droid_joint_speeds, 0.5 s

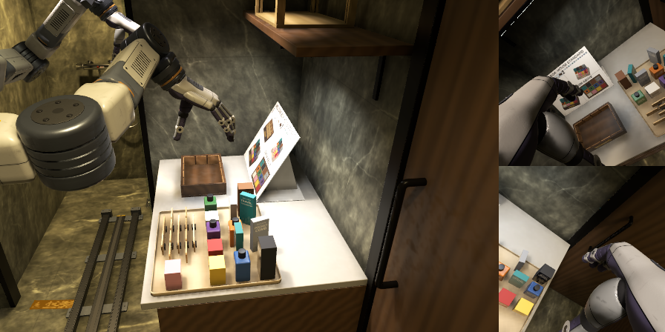R joints 92 4 -79 84 -126 93 -104, 587 90 446, 0 0 -100, 100 0 0, 96, tips 15 -12 123, 21 106 124, 4 106 125, -13 107 122, -28 104 102. L joints -17 79 58 115 86 -95 16, 402 478 534, 0 0 -100, -100 0 0, 96, tips 15 12 123, 24 -105 124, 6 -106 125, -10 -40 66, -21 -39 60. Torso joints 906. Base. Camera 567 -686 772, 14 87 -47, 99 -15 1

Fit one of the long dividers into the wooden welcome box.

[0.00, 0.01, 0.00, 0.02, 0.00, 0.01, 0.01, 0.00, 0.000, 0.000, 0.000, 0.000, 0.000, 0.000, 0.000, 0.000, 0.000, 0.000, 0.000, 0.000, 0.000, 0.000, 0.000, 0.00, 0.00, 0.01, 0.01, 0.00, -0.01, 0.01, 0.00, 0.000, 0.000, 0.000, 0.000, 0.000, 0.000, 0.000, 0.000, 0.000, 0.000, 0.000, 0.000, 0.000, 0.000, 0.000, 0.000, -0.001, 0.171, -0.260]
